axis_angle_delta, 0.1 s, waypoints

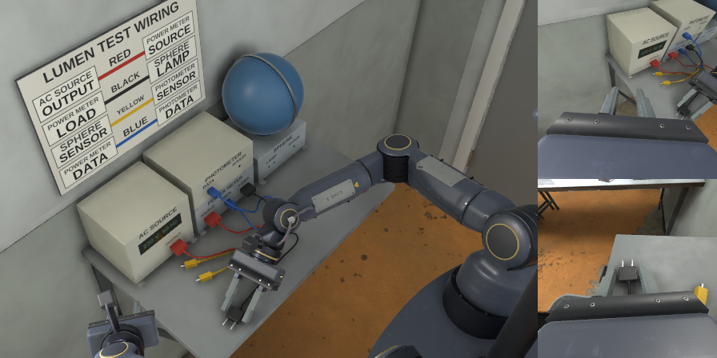R 444 193 18, -15 81 -57, 98 18 0, 42. L 536 384 159, 67 -47 -57, -57 -82 0, 31. Base. Camera -38 630 1138, 45 -50 -74, -75 -67 0

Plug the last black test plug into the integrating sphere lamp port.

right position: 0.0 0.0 0.1; rotation: -0.38 0.54 0.75 0.6; gripper: 0.2
left position: 0.0 0.0 -0.1; rotation: 0.08 -0.04 1.00 0.7
base: 0.0 0.0 0.0
